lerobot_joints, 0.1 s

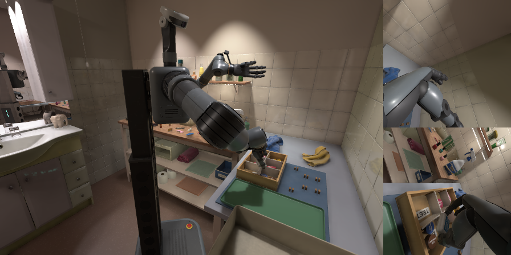R joints 23 79 -64 128 26 -22 3, 475 -175 116, 41 -8 -91, 31 95 6, 25, tips 15 17 123, 26 72 125, 6 45 63, -14 42 56. L joints 39 62 -10 137 -147 64 -21, 532 66 567, 59 -79 14, -79 -54 30, 96, tips 17 13 122, 29 -106 123, 6 -107 125, -18 -107 121. Torso joints 764. Base. Camera 32 -875 552, 13 94 -32, 99 -14 -1
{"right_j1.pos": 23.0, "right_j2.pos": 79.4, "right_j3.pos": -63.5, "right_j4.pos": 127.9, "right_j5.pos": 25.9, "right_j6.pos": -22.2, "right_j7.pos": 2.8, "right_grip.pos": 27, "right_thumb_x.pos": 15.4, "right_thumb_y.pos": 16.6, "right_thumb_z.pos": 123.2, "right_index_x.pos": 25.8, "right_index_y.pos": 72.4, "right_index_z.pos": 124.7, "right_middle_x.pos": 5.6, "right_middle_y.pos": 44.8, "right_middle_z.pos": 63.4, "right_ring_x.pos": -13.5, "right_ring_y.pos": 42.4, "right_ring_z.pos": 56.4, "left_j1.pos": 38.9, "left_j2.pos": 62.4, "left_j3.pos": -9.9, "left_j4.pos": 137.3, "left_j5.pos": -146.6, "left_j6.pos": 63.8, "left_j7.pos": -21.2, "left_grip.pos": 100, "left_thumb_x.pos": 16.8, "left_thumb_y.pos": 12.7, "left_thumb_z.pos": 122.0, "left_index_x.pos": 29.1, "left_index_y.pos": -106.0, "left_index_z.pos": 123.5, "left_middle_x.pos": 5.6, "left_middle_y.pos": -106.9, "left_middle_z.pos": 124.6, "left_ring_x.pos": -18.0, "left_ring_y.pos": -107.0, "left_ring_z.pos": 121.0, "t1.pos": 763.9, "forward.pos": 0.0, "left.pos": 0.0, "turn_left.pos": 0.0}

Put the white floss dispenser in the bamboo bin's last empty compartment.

{"right_j1.pos": 26.1, "right_j2.pos": 75.2, "right_j3.pos": -66.6, "right_j4.pos": 128.7, "right_j5.pos": 27.8, "right_j6.pos": -25.2, "right_j7.pos": 0.9, "right_grip.pos": 11, "right_thumb_x.pos": 18.3, "right_thumb_y.pos": 32.9, "right_thumb_z.pos": 120.4, "right_index_x.pos": 24.9, "right_index_y.pos": 56.9, "right_index_z.pos": 120.7, "right_middle_x.pos": 5.6, "right_middle_y.pos": 44.8, "right_middle_z.pos": 63.3, "right_ring_x.pos": -13.4, "right_ring_y.pos": 42.4, "right_ring_z.pos": 56.3, "left_j1.pos": 38.9, "left_j2.pos": 62.4, "left_j3.pos": -9.9, "left_j4.pos": 137.3, "left_j5.pos": -146.6, "left_j6.pos": 63.8, "left_j7.pos": -21.3, "left_grip.pos": 100, "left_thumb_x.pos": 16.8, "left_thumb_y.pos": 12.6, "left_thumb_z.pos": 122.0, "left_index_x.pos": 29.1, "left_index_y.pos": -105.9, "left_index_z.pos": 123.5, "left_middle_x.pos": 5.6, "left_middle_y.pos": -106.9, "left_middle_z.pos": 124.6, "left_ring_x.pos": -18.0, "left_ring_y.pos": -107.0, "left_ring_z.pos": 121.0, "t1.pos": 763.9, "forward.pos": 0.1, "left.pos": 0.0, "turn_left.pos": 0.0}
